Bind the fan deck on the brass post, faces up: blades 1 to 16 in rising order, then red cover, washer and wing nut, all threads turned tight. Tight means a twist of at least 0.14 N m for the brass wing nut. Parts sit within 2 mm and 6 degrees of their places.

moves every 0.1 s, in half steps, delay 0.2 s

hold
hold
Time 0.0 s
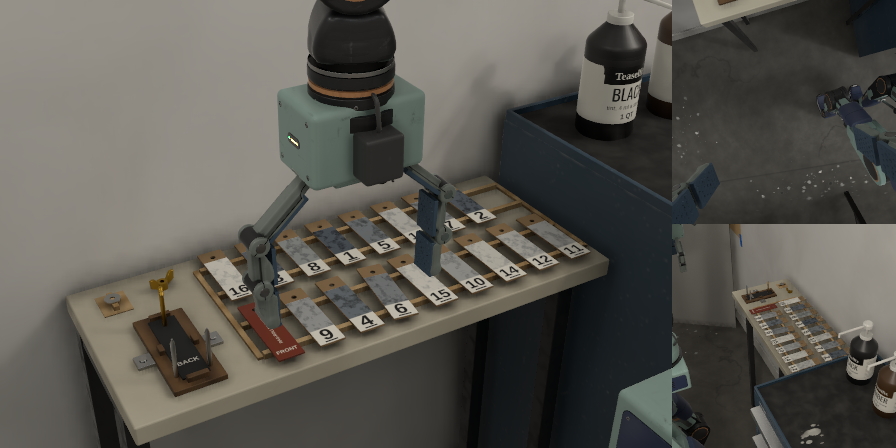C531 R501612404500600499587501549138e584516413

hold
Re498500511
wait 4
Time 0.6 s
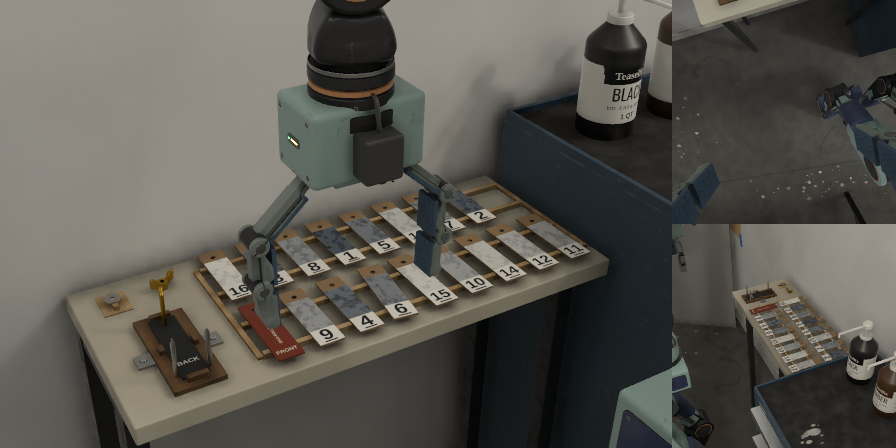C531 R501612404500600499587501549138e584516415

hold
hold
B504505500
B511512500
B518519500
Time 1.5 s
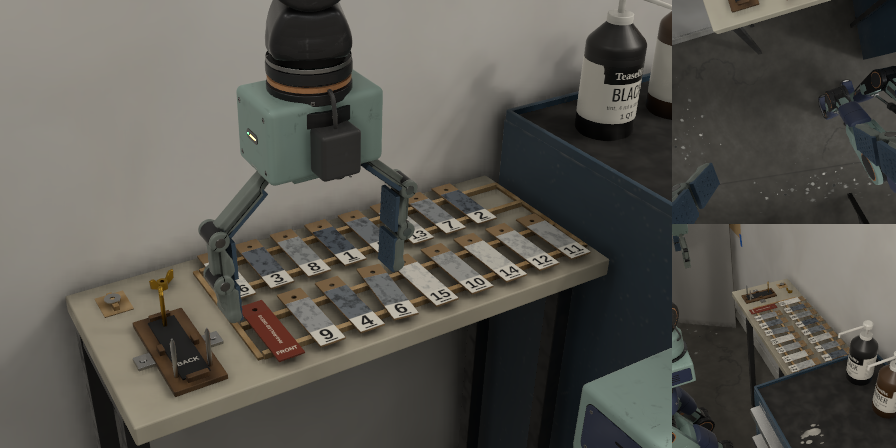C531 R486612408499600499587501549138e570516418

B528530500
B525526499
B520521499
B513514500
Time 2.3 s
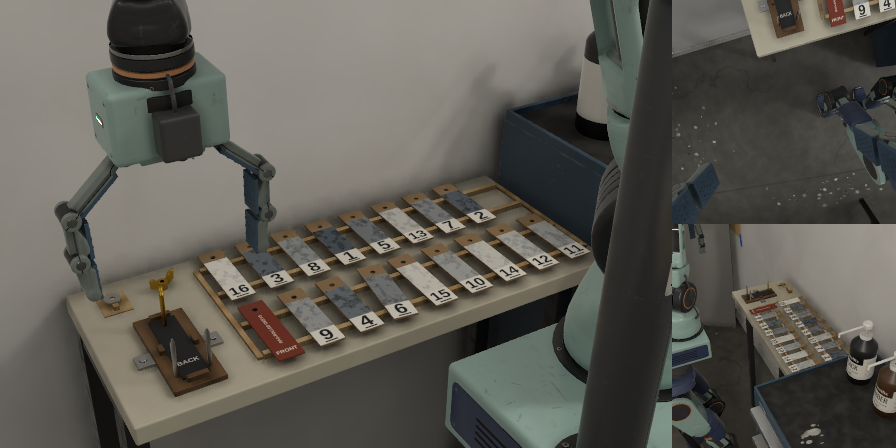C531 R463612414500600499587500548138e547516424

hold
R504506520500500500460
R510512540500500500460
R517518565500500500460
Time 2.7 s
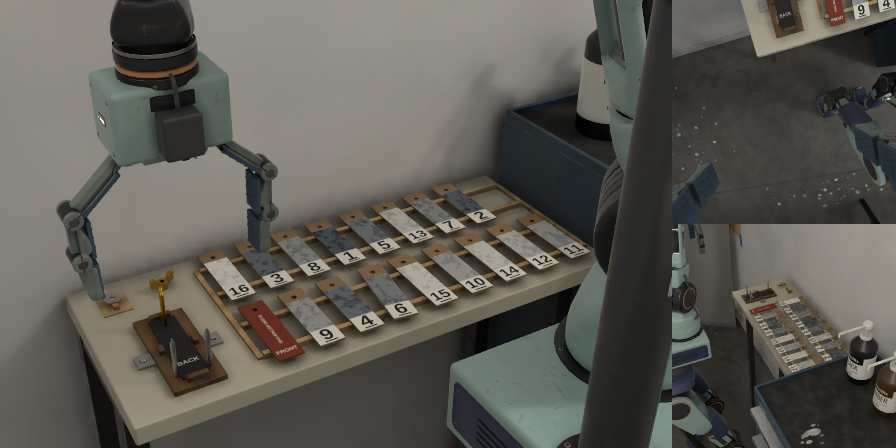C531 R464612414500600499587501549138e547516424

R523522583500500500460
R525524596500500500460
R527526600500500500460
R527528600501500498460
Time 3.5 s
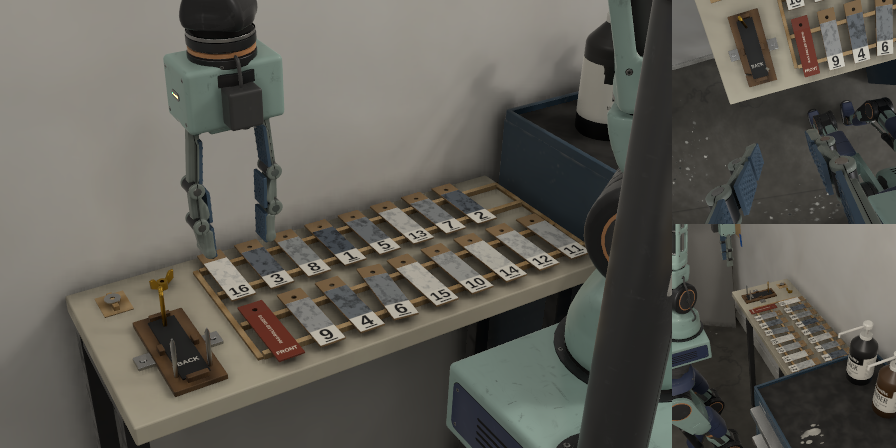C531 R473623451500600499587501549044e550516431

R527528600
R526526599
R526526599
R527528600
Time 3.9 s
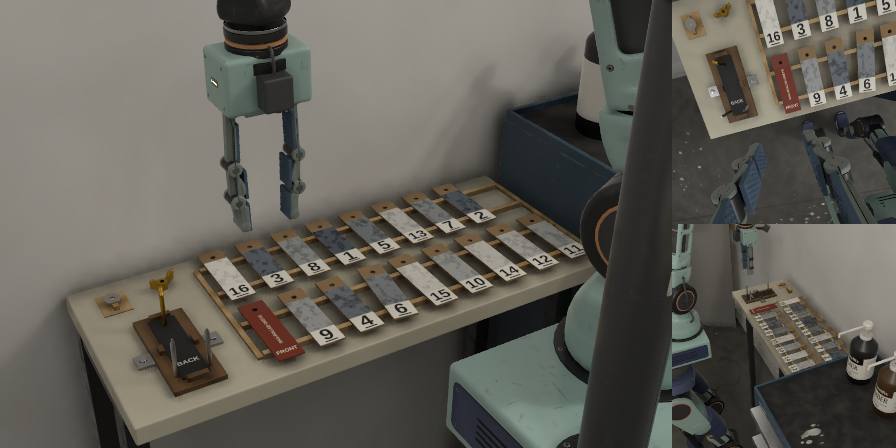C531 R480629476500600499587501549044e547517438

R526526602
R527526600
R527528600
R526528599
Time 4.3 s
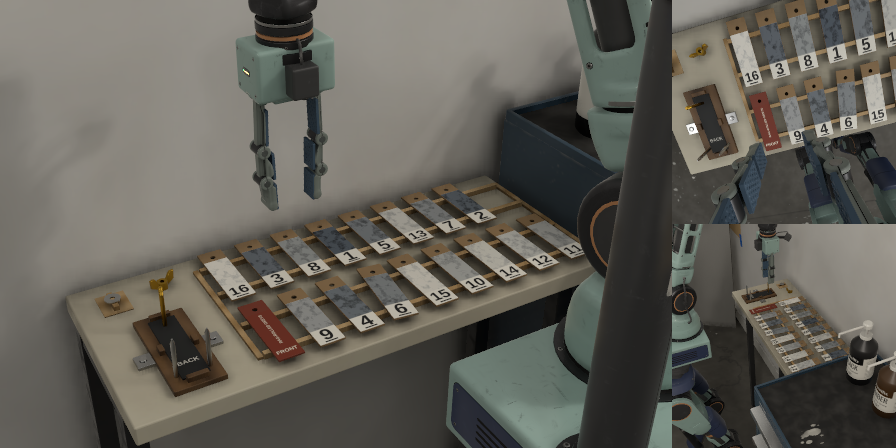C531 R485634496500600499587501549044e543521448

R527528600
R526530599
R524534595
R523552586
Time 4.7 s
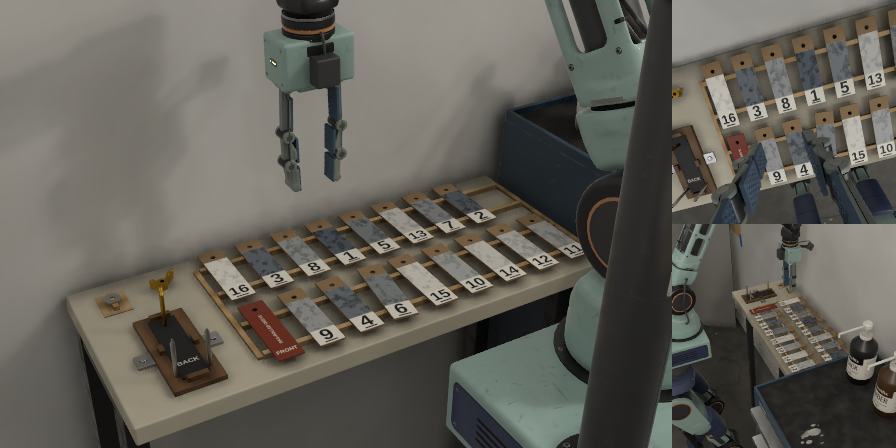C531 R491641520500600499587501549044e539528461

R519570572
R512582550
R505586528
R502570510
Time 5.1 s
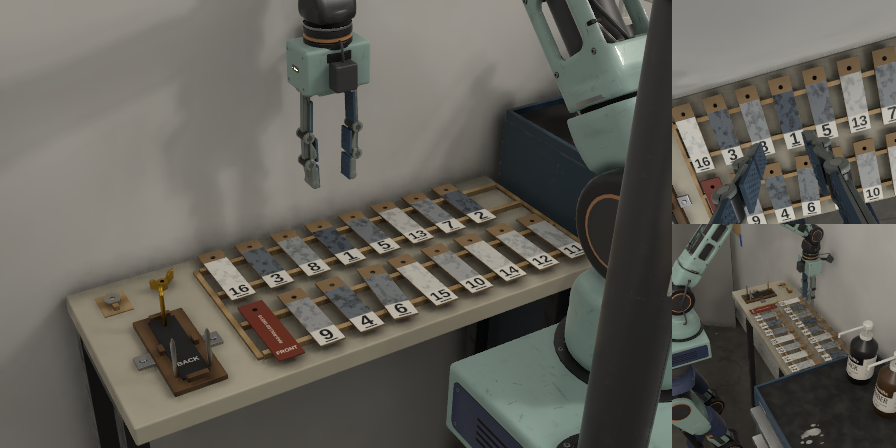C531 R495656536500600499587501549044e536538475

R500550503
R498522499
R500508497
hold
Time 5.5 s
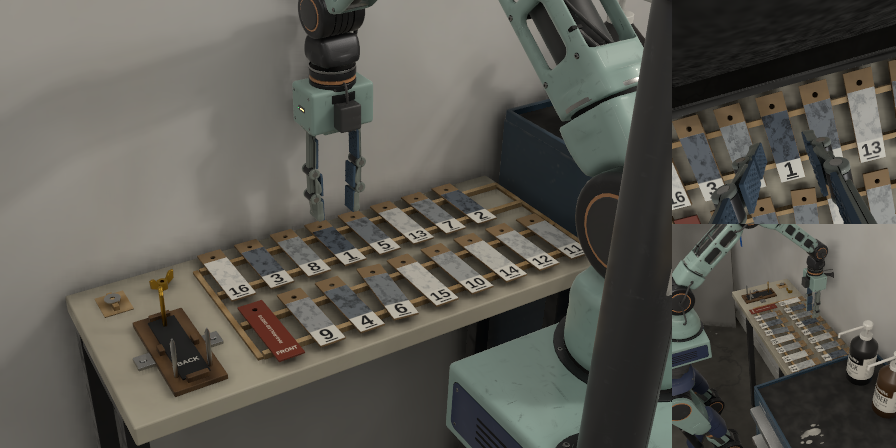C531 R496667538500600500587500548044e534544479

hold
R493510508
R487522512
R484534515
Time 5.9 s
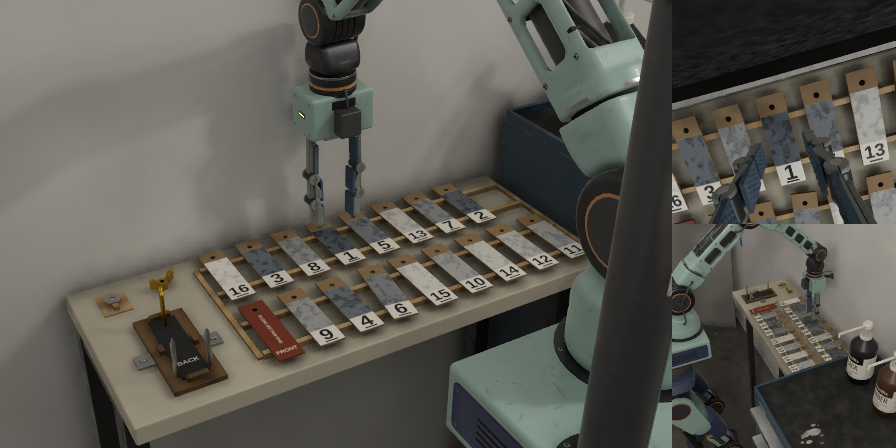C531 R495667538500600500587500549044e533544480

R488540514
R492536509
R497528503
R500514500
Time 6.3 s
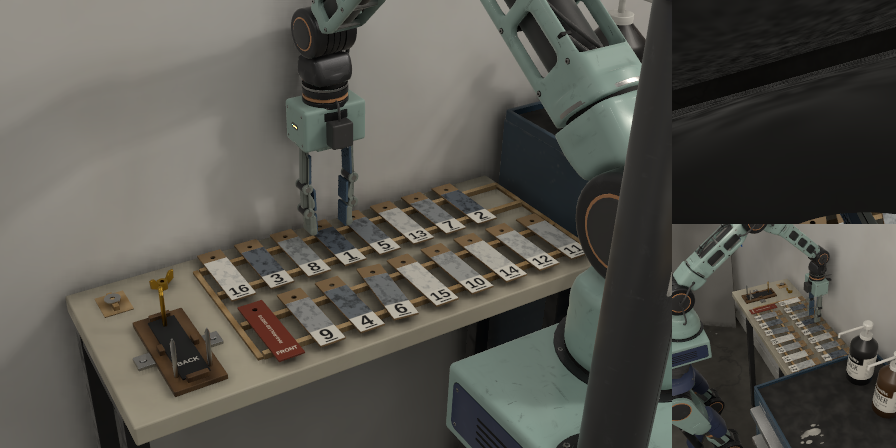C531 R493675541500600500587500549044e530550484

hold
hold
R502504501
R502500501
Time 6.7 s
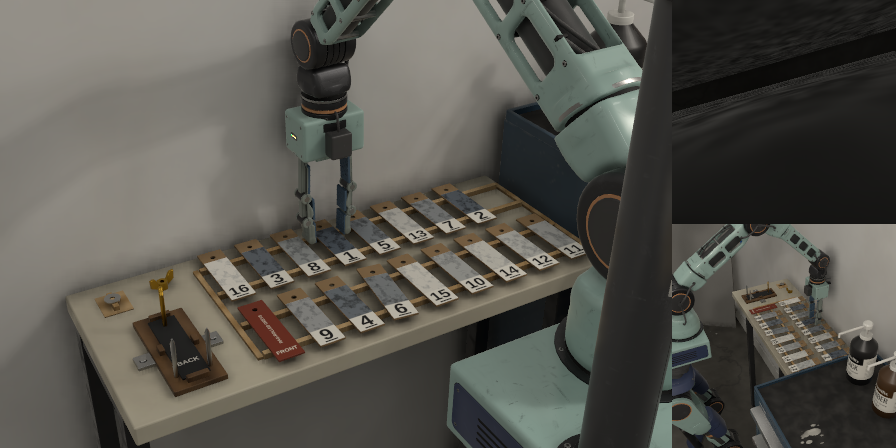C531 R492677541499600500587501549044e530551484

hold
hold
R500500500
R500500500501500498482
hold
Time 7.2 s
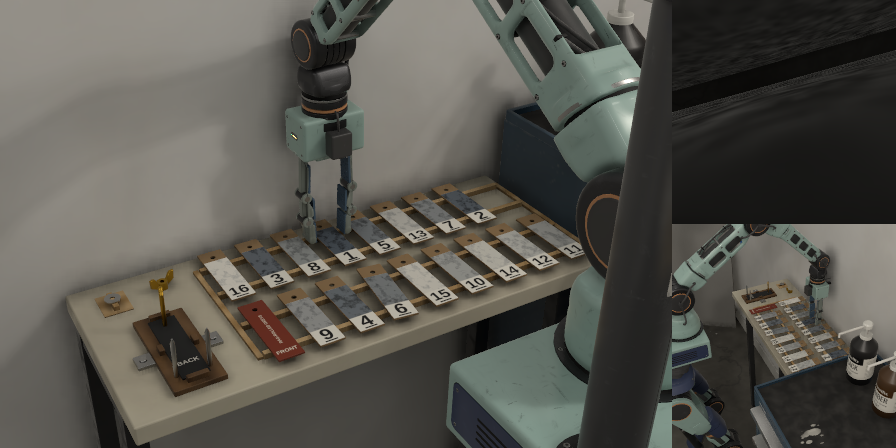C531 R493677541500600500587500549044e530551484

hold
hold
hold
hold
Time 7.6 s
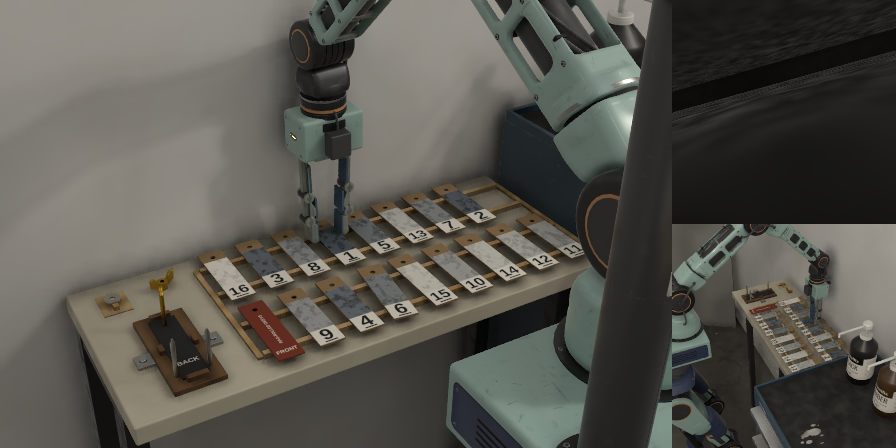C531 R493677541500600501587500549035e530551484

R500498500
R498482496
R494462489
R480448465
R469448438
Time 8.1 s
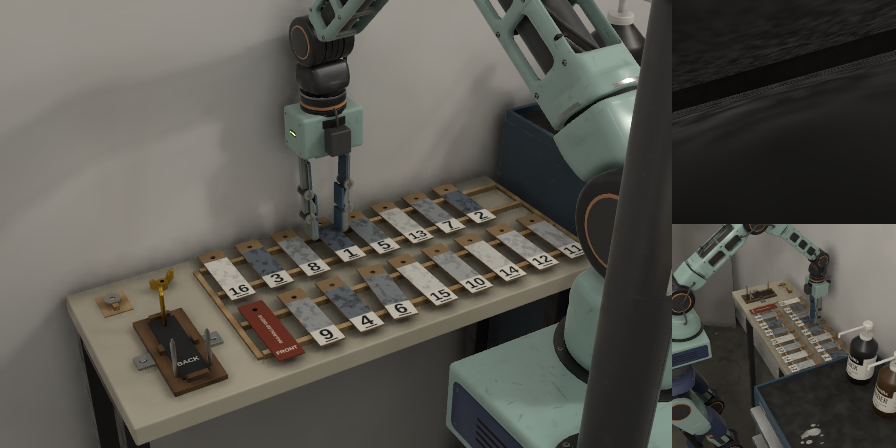C531 R492673540500600501587500548035e531548482

R457460418498500499500
R454476410
R452484406
R451484404
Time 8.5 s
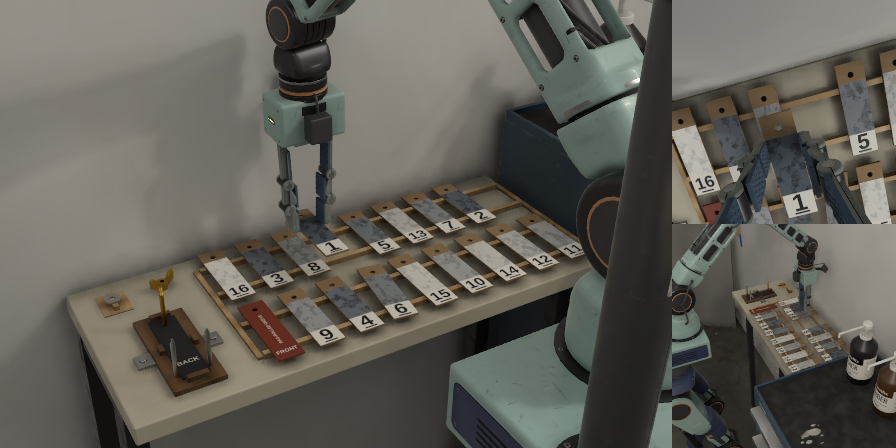C531 R482664521500600500587499548035e529539471

R451482404
R452482406
R449484406
R446484406
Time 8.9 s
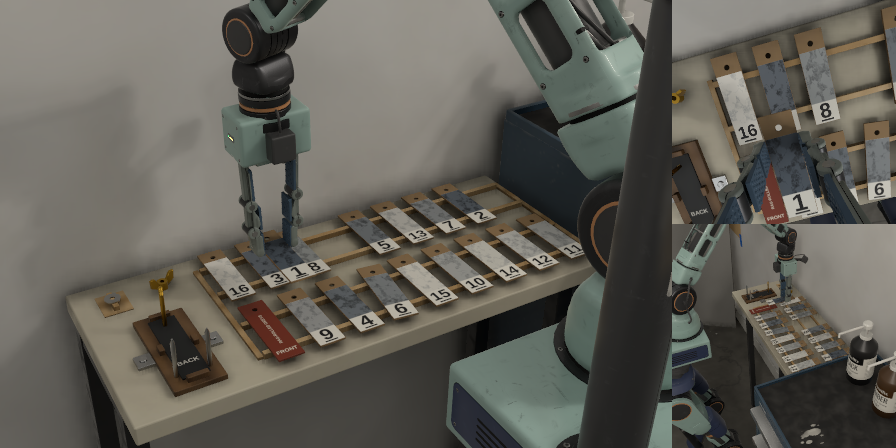C531 R473660503501600500588499548035e525534460

R444488409
R440490414
R434496424
R434502435
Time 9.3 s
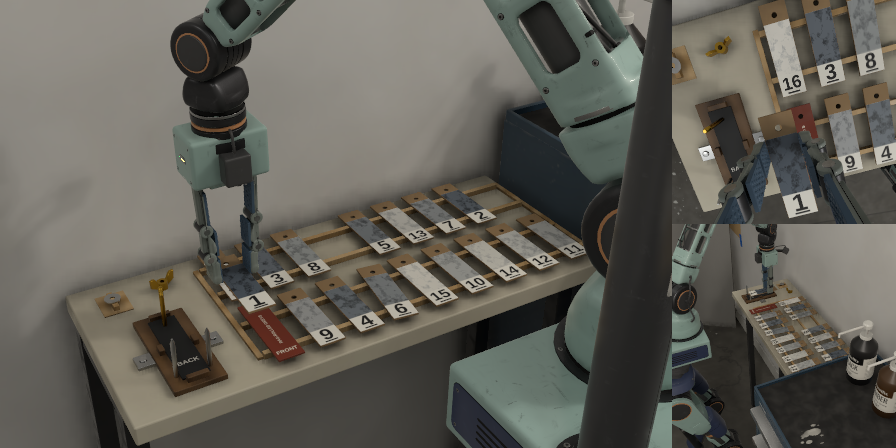C531 R459657480501600500587499548035e521532450

R449508455
R468510473
R486508488
hold
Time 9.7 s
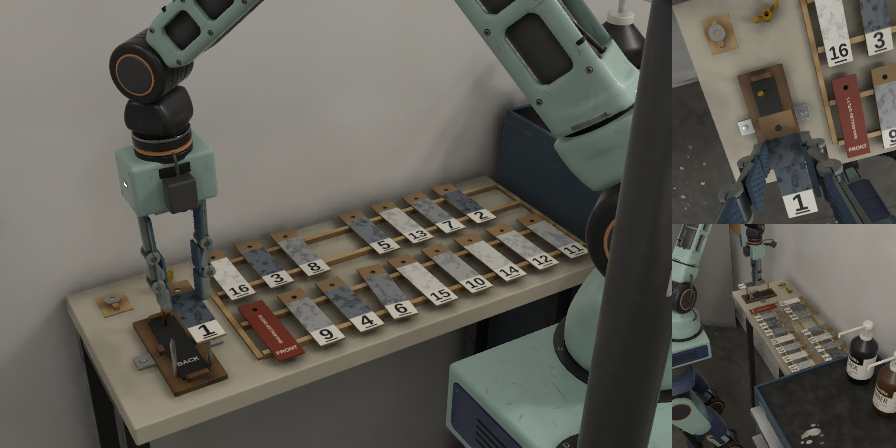C531 R450658472501600500587499549035e515535447

hold
hold
hold
R492500512
R486500522
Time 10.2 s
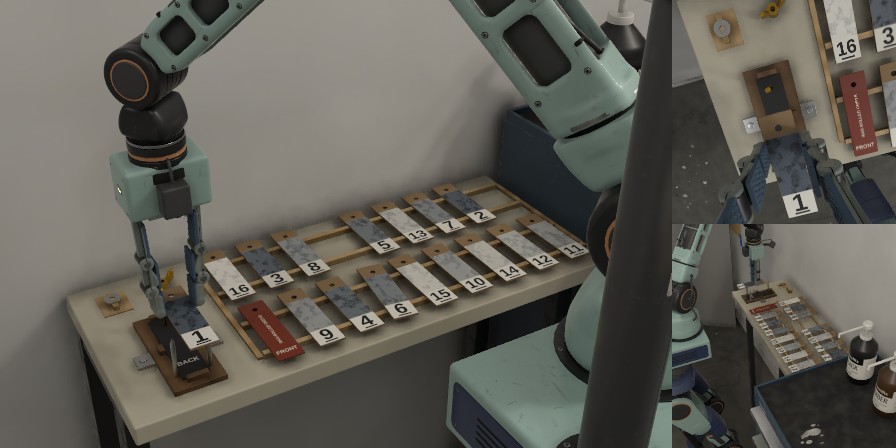C531 R449659472500600500587500548035e514536447

R482500532
R481502534502500501500
R484504528
R489506519
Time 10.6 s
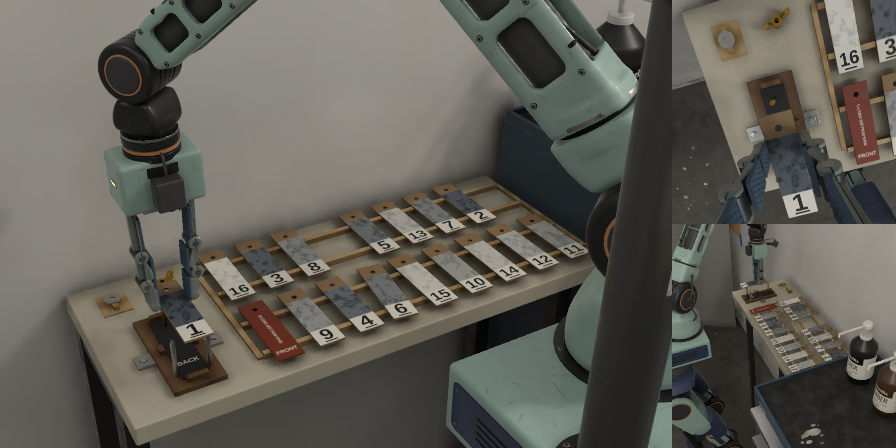C531 R446659478500600500587500549035e512539450

R494504510
hold
hold
hold
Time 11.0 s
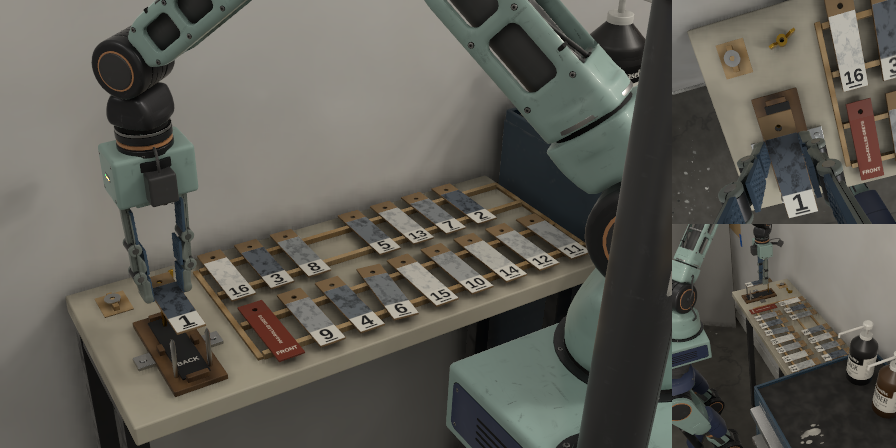C531 R444660480500600500587500549035e511541451

R500502500
R500504500
R500508500
R500510500
R500510500
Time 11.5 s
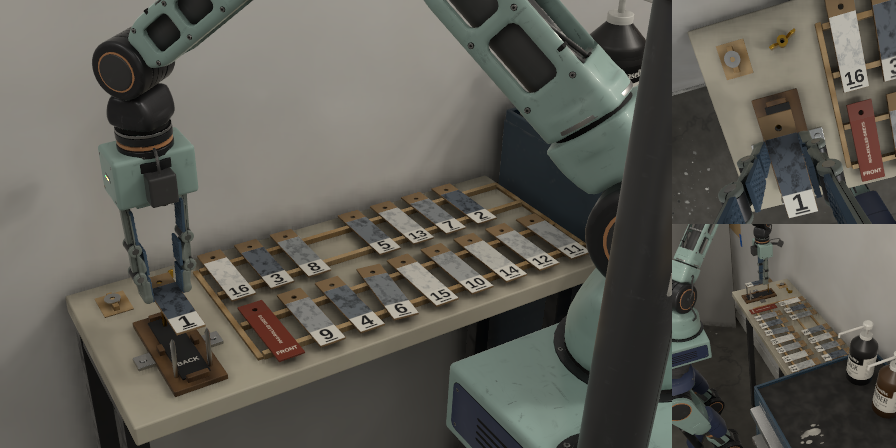C531 R444660480500600500587500549035e510541451

R500510500
R500512500
R500512500
R500512500
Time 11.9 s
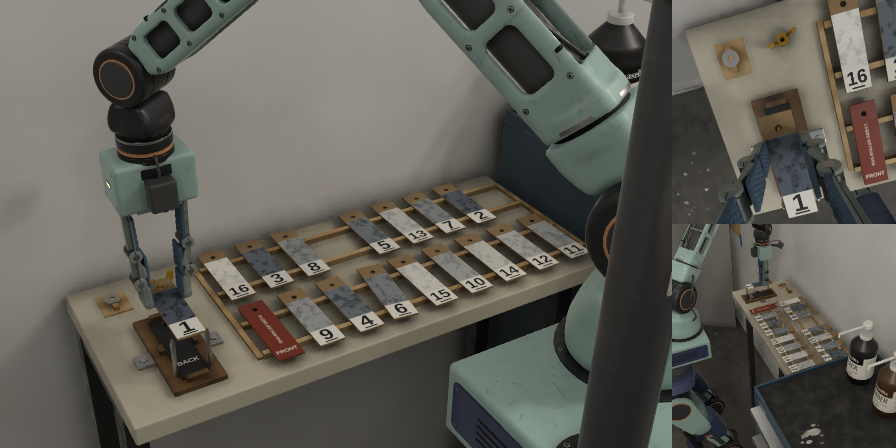C531 R444663480500600500587500549035e509542452

R500508500
R500500500
hold
hold
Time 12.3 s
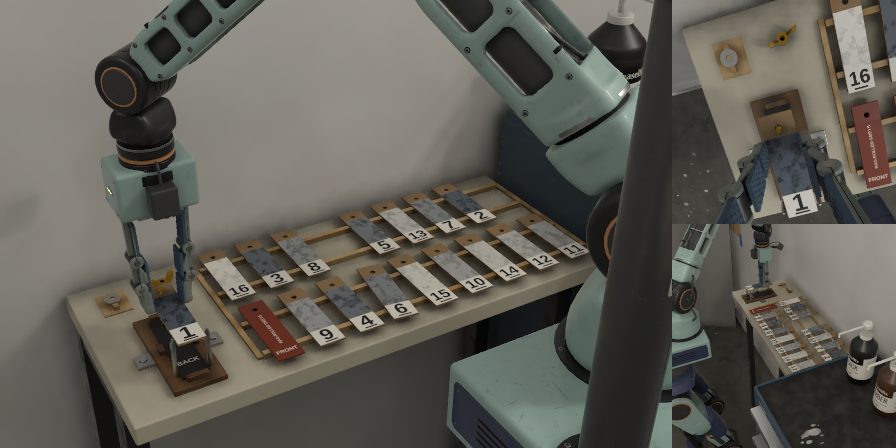C531 R444664480500600501587500549035e509542452

hold
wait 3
R500498500
hold
R502502501
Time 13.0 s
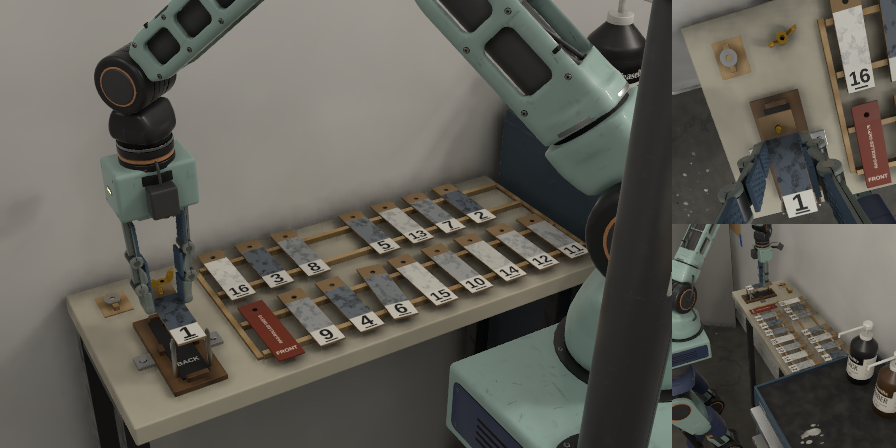C531 R444664480500600500587500549035e509542452

R500506500
R500506500
R500504500
hold
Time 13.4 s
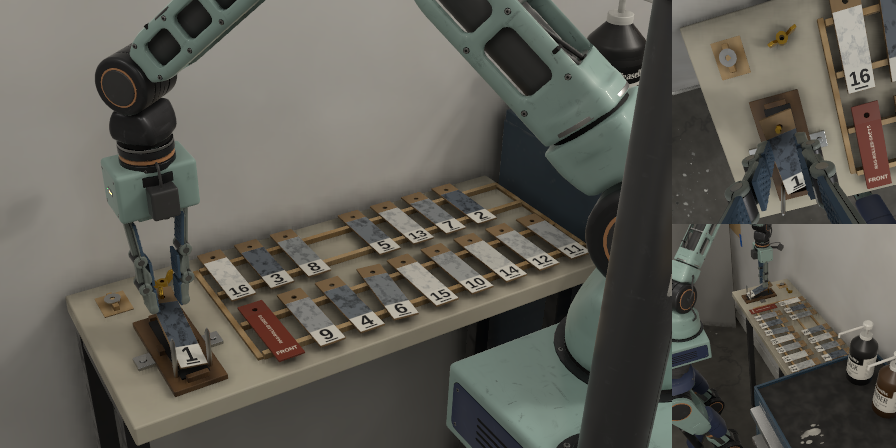C531 R444665480500600500587500549026e509543452

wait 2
R500504500
R500508500
R500512500
R500512500
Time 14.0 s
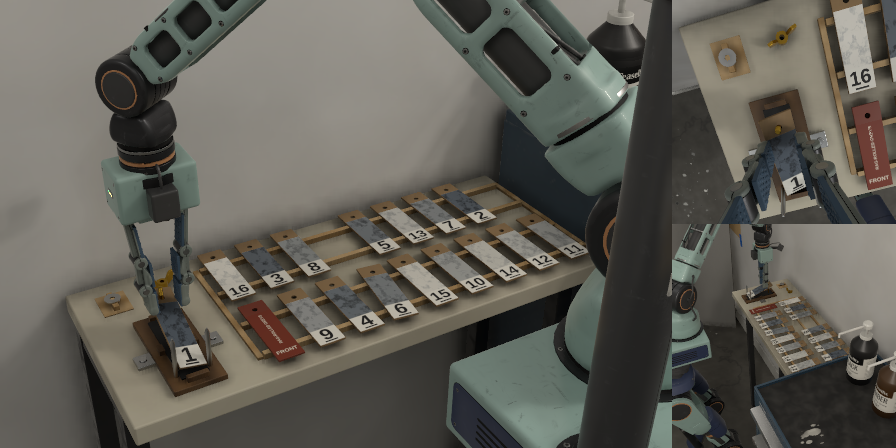C531 R444665480500600500587500549026e509543452

R500510500
R500510500
R500512500
R500512500
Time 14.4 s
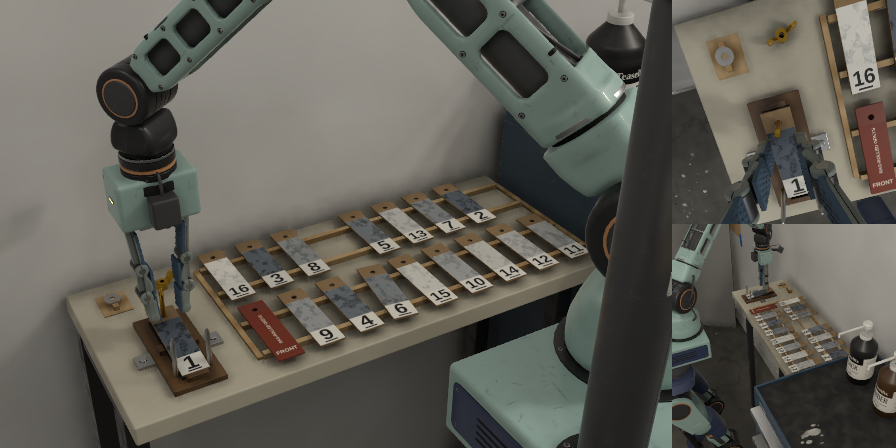C531 R444668480500600500587500549026e508544452

R500512500
R500512500
R500512500
R500510500
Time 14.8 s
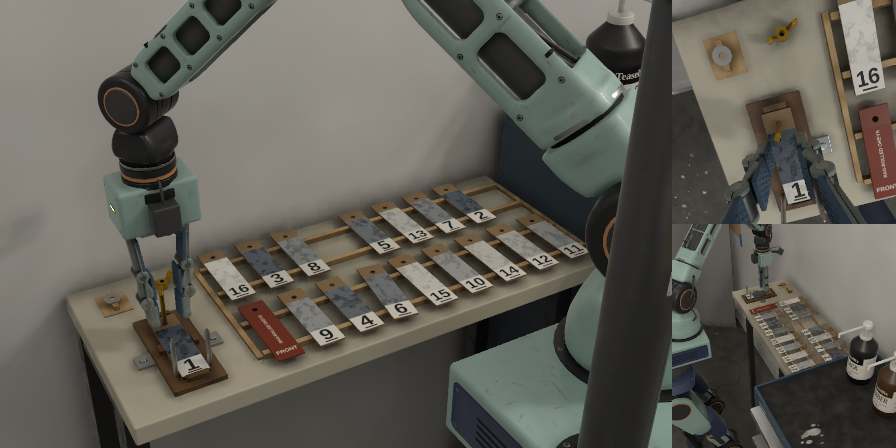C531 R444671480500600500587500548026e507545453

R500510500
R500510500
R500512500
R500512500
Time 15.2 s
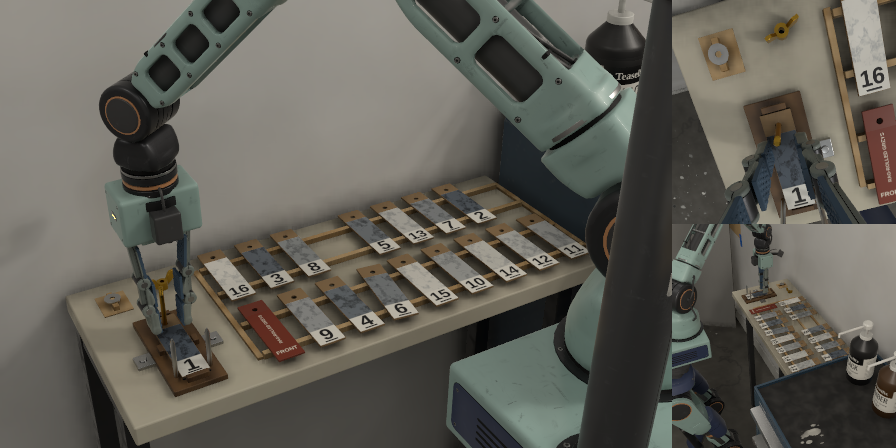C531 R444673480500600500587500548026e506547453

R500512500
hold
hold
hold
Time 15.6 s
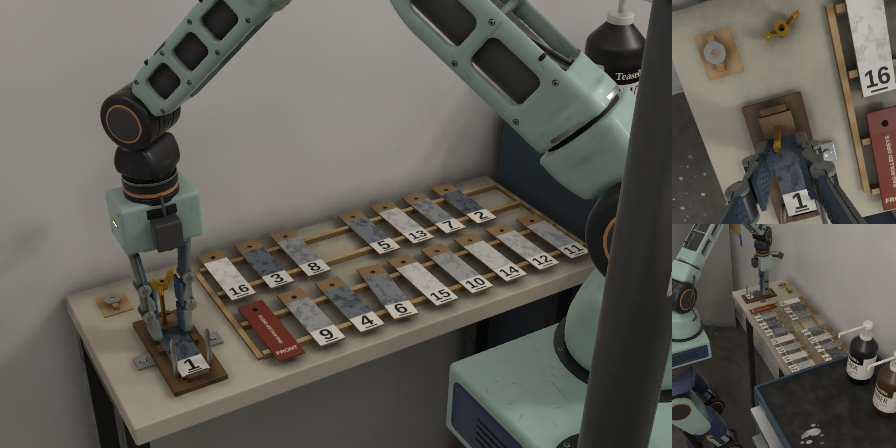C531 R444675480500600500587500548026e505548454

hold
R500500500500500500518
hold
hold
hold
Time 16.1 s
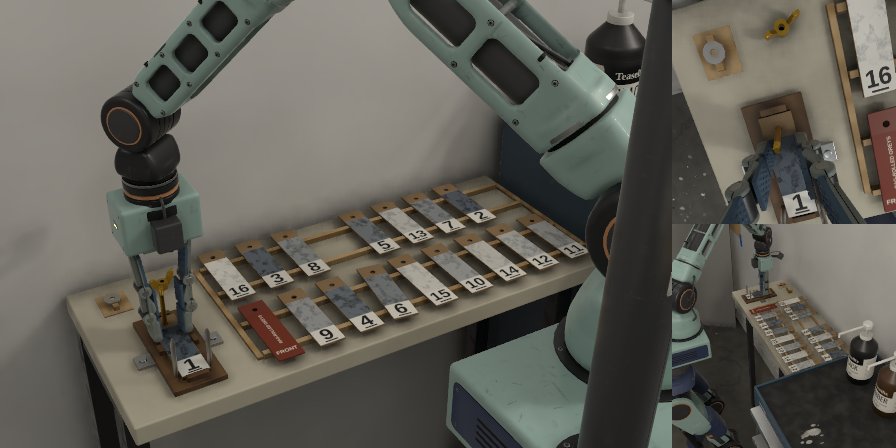C531 R444675481500600500587500548033e505548454

hold
hold
R498494499
R500476500
R503450503
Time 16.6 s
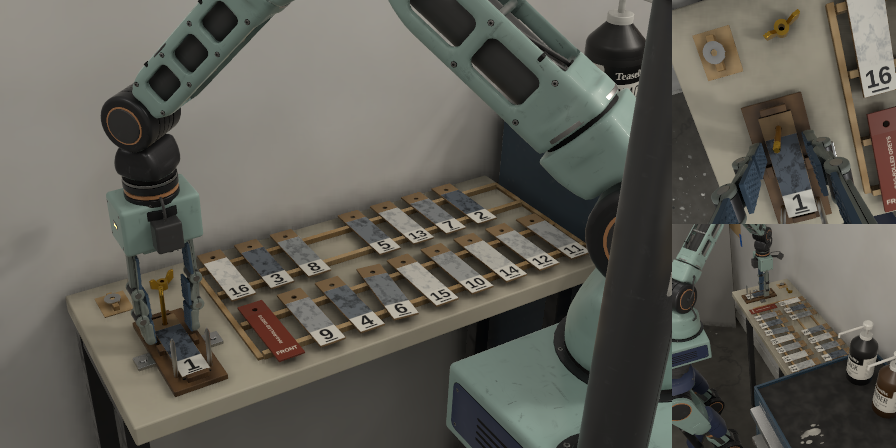C531 R444675480500600500587500548044e505547454

R512426508
R524424521
R550450543
R571476562
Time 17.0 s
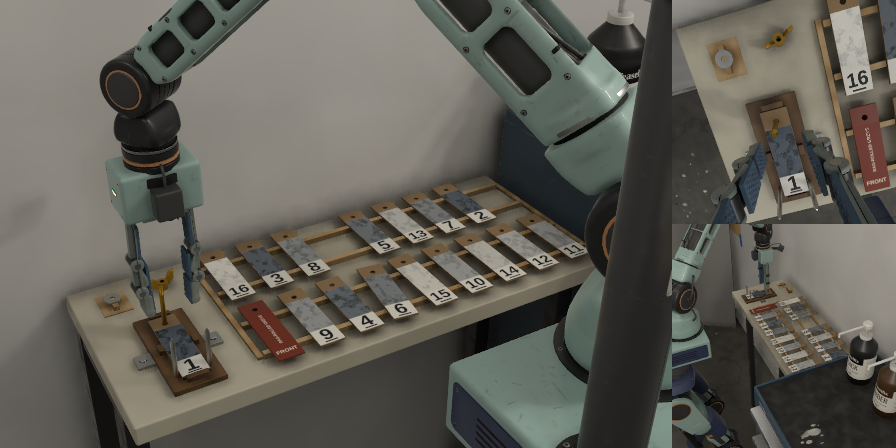C531 R448660484500600501587500549044e512540452

R580494569
R582502571
R580506569
R580506569
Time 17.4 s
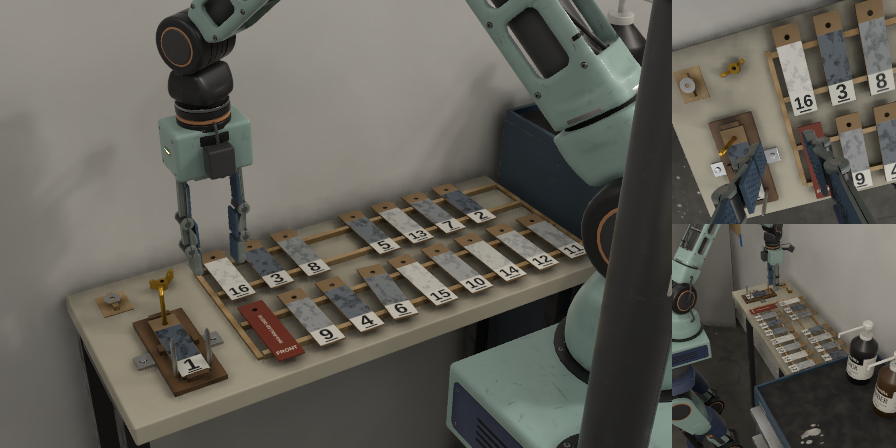C531 R463658497500600500587500549044e521535457

R583506569
R581504568
R580504569
R580504569
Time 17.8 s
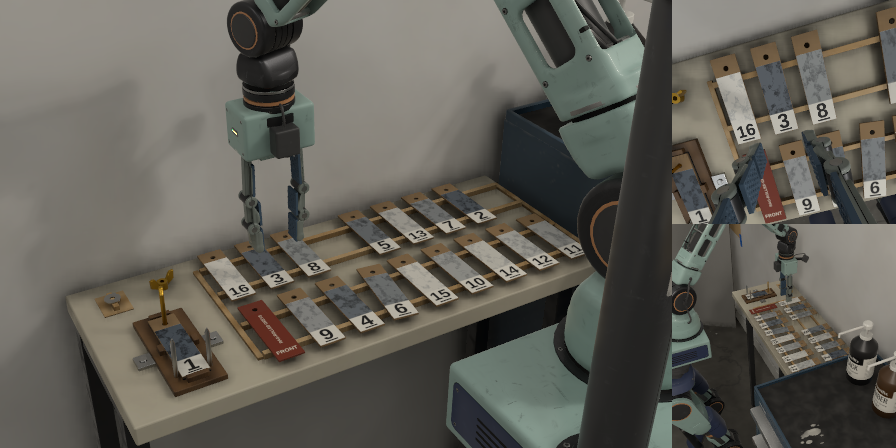C531 R481660512500600500587500549044e529534464

R580506569
R580506569
R582504571
R583504569
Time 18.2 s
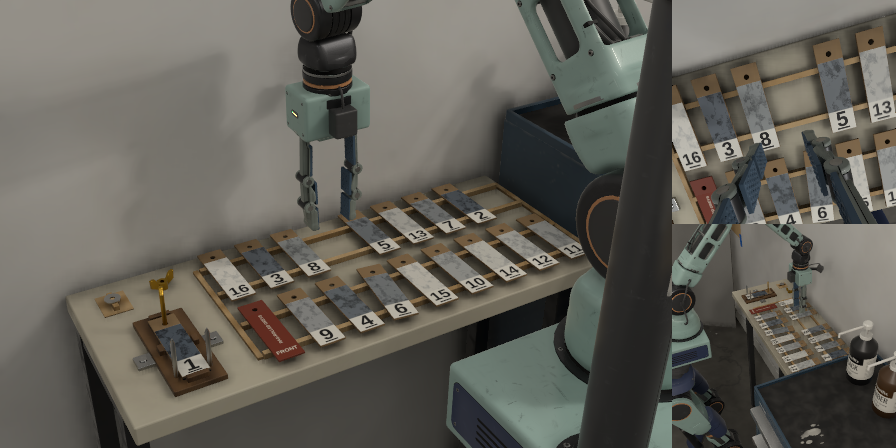C531 R498661527500600500587500549044e537535471

R581506568
R580506569500500500500
R580506569
R582506571
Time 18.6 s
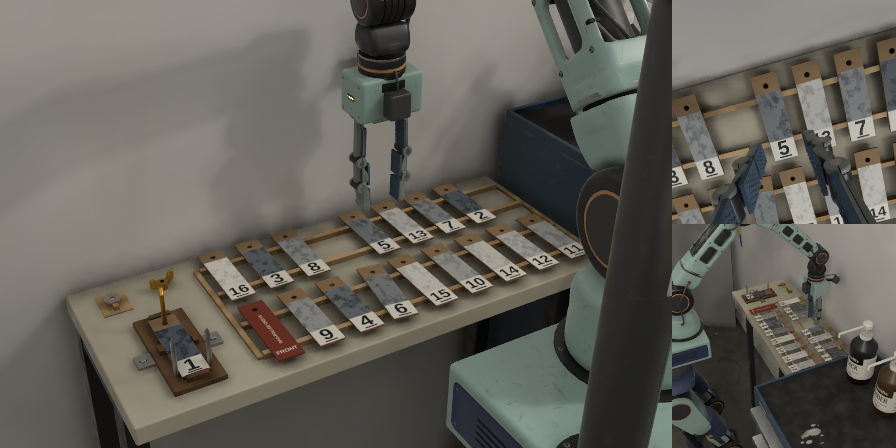C531 R516662543500600500587500549044e545538479

R580508567
R577516567
R571528562
R560538552
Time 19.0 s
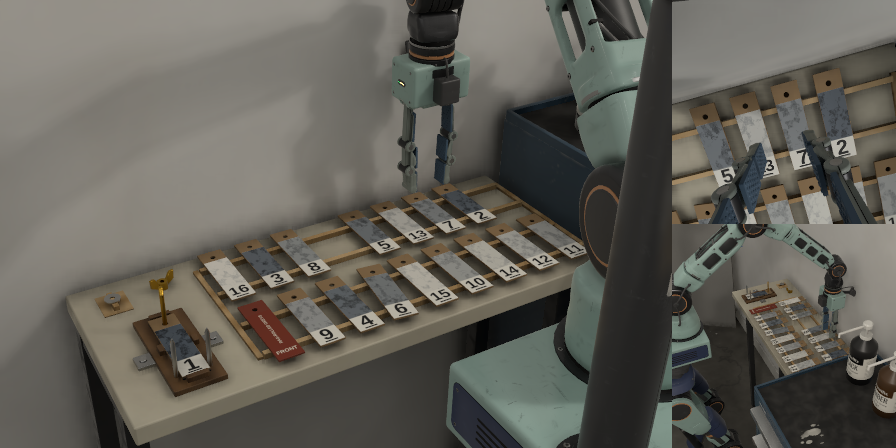C531 R534664558499600500587500549044e552544488

R539536534
R523526520501500498500
R509512508
hold
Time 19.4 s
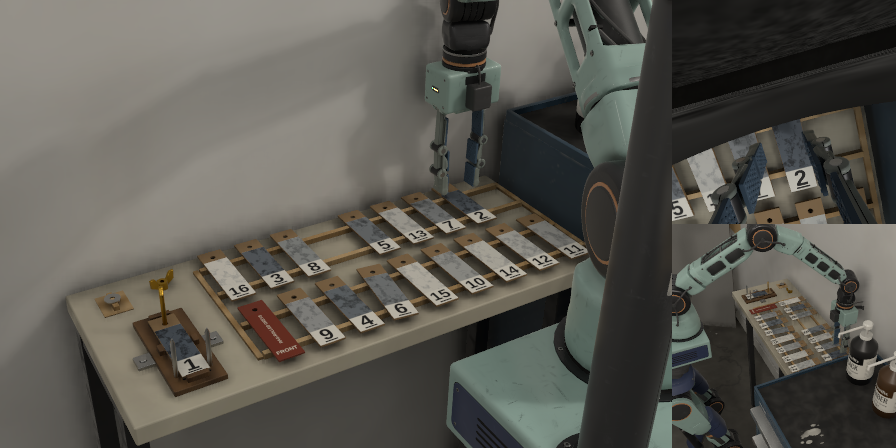C531 R543671566500600500587500549044e556552494

R500500500
hold
R497504503
R494512510
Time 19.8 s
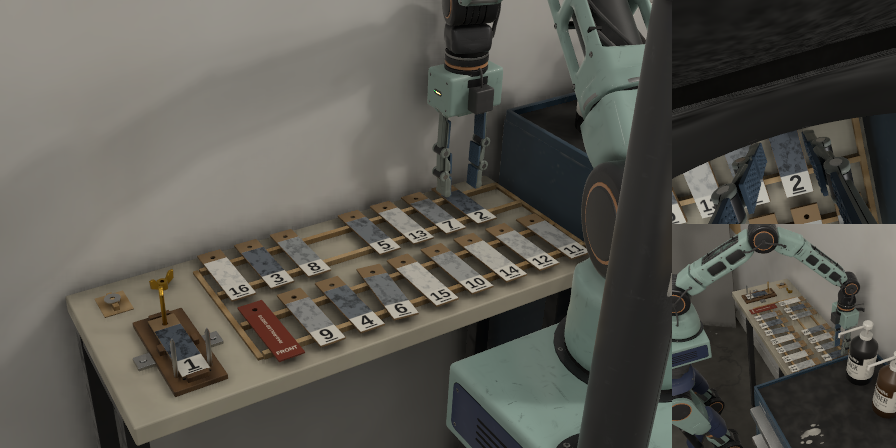C531 R544672566500600500587500549044e556552495

R491518516
R495522512
R499522504
hold
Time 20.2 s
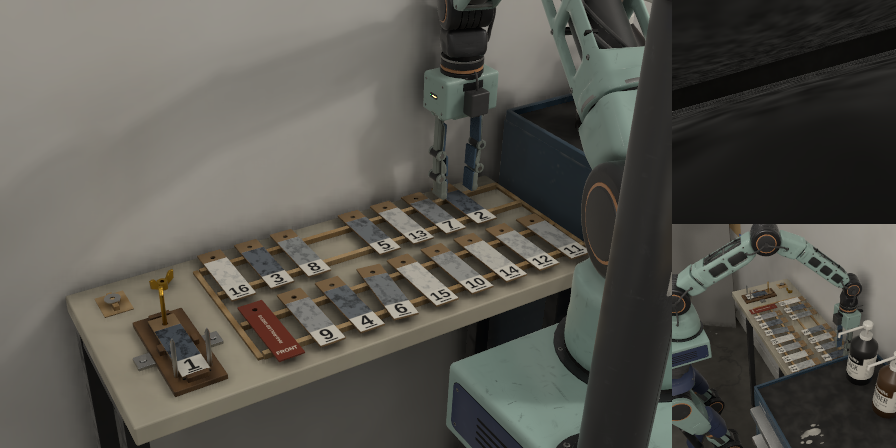C531 R542675569500600500587500549044e555556497

hold
hold
R500502500
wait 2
R500502500500500500482
hold
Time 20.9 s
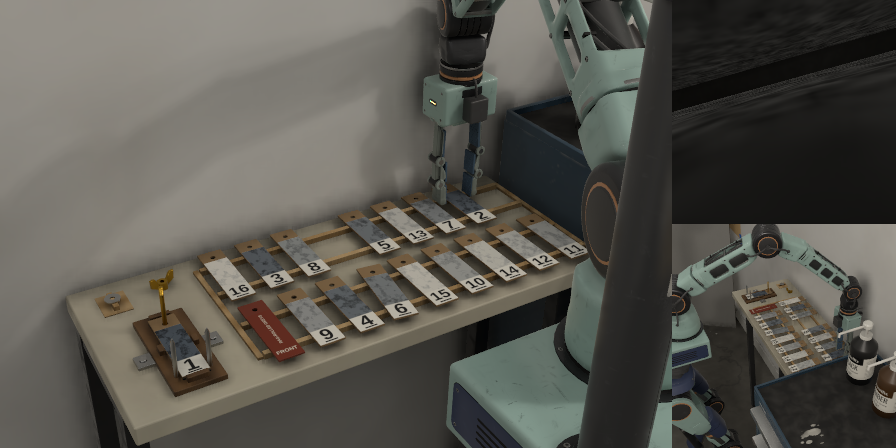C531 R542677569500600500587500549044e555557497

hold
hold
hold
hold
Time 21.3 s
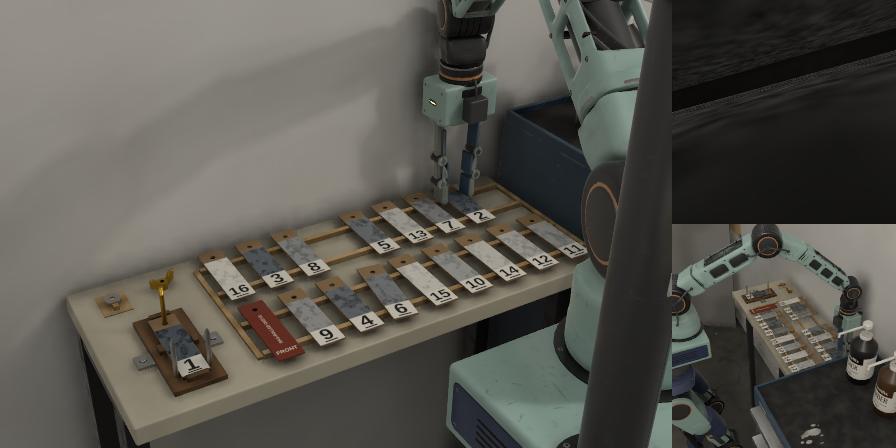C531 R542677569500600500587500549035e555557497

R498492499
R495472496
R480454483
R459450462
R436460442
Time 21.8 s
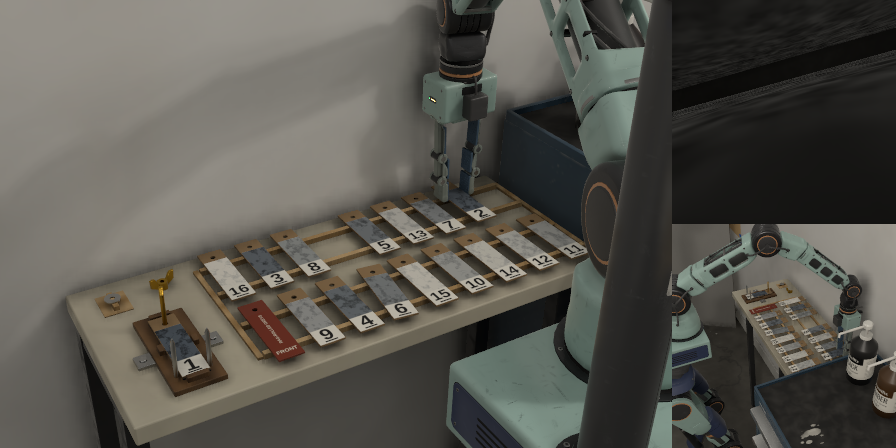C531 R542673568500600500587500548035e555553495

R424474432
R420488428
R418492424
R421490426
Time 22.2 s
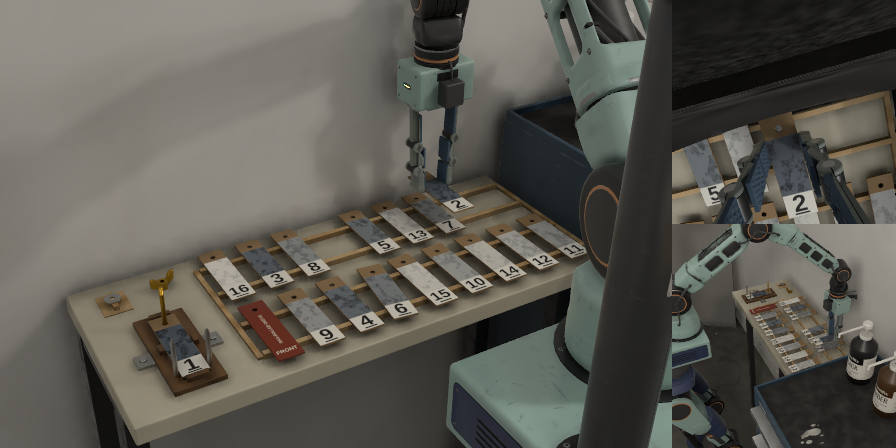C531 R528665555500600501587499549035e548543485

R420490428
R420492428
R418492426
R419490425
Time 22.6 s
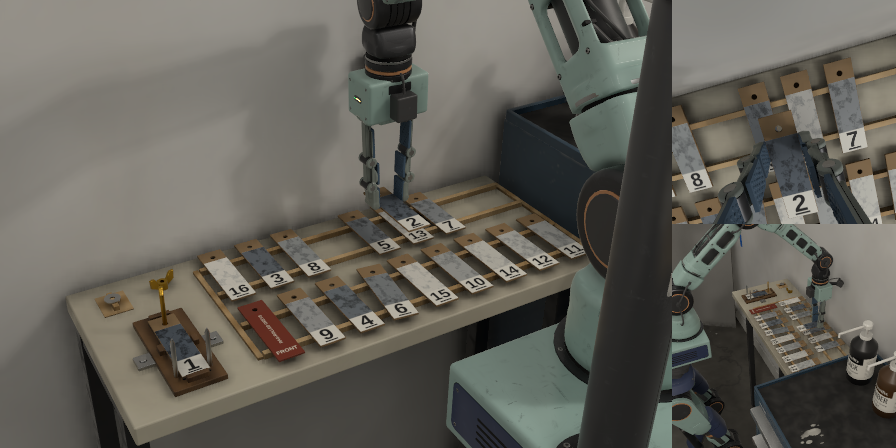C531 R510663539500600501587500549035e540538476

R421490426
R420490428
R418490426
R419492425
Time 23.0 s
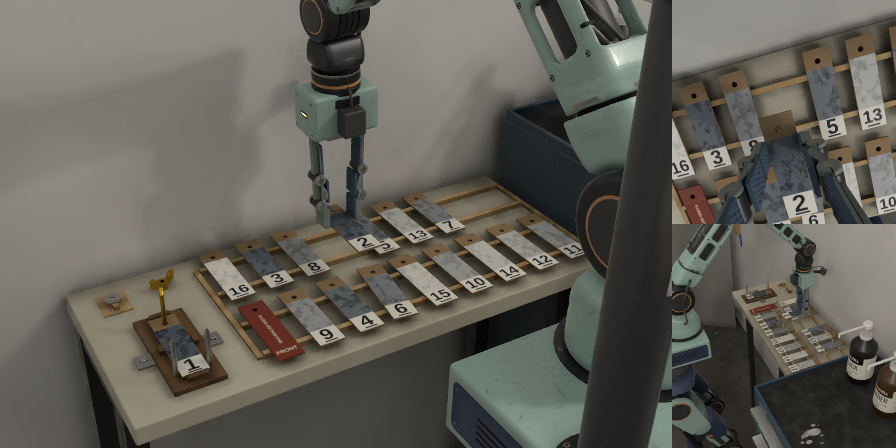C531 R493661523500600500587500549035e533535468

R419492425
R418490426
R418490426
R418492426
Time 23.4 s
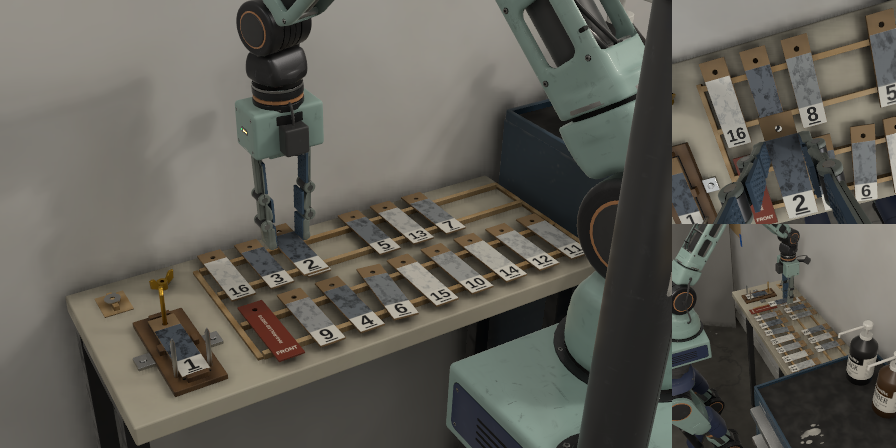C531 R475659506500600500587500549035e525534460

R417494428
R419498432
R420502436
R434506451
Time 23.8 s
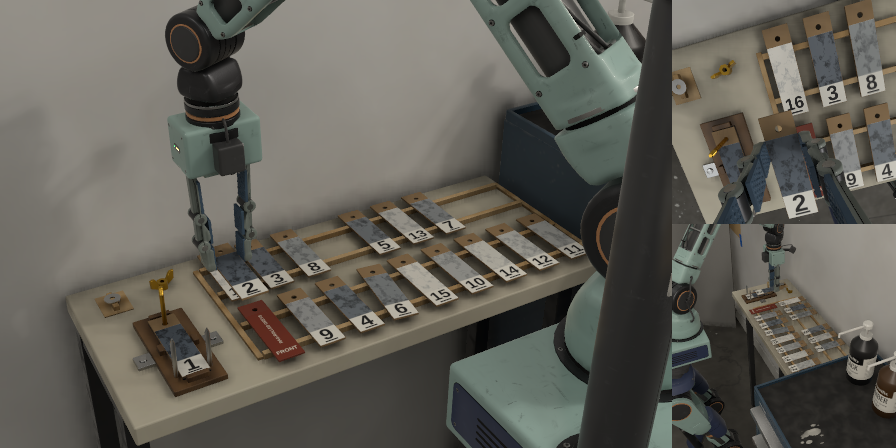C531 R455658489501600500587500549035e517537454

R455510466
R476510482
R491504495
hold
